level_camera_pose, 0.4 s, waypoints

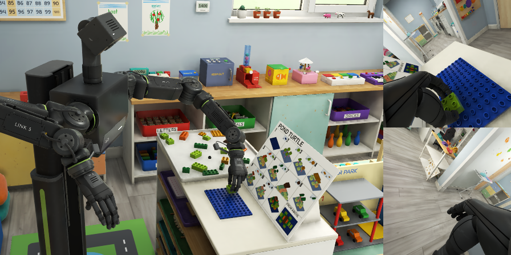R -197 638 889, -1 100 0, 81 1 -59, 81, tips 13 -10 103, 18 89 104, 3 90 105, -11 90 102, -24 88 86. L 202 870 1432, -13 99 -6, -26 2 97, 26, tips 13 -21 104, 19 -60 105, 5 -59 105, -8 -36 47, -18 -35 42. Base. Camera 910, 2 40 92, 100 -5 0
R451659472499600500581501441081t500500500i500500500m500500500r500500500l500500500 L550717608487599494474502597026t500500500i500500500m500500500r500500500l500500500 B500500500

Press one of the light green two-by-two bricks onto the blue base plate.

L550719607486599495475502597011t502478493i499513496m500511496
